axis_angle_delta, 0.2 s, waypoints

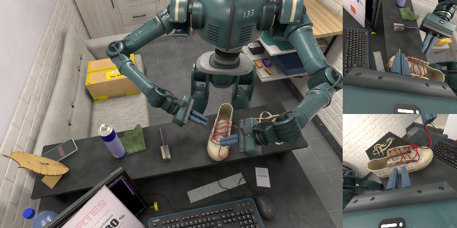R 450 -65 87, 5 85 -52, 98 -15 -15, 10. L 560 16 132, -7 -76 -65, -99 -5 16, 1. Base. Camera 951 -30 785, -59 -19 -79, -20 98 -9

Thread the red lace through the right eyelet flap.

right position: 0.0 0.0 -0.1
left position: -3.6 0.3 -0.5; rotation: 0.01 0.00 -1.00 7.5; gripper: 0.0
base: 0.0 0.0 0.0
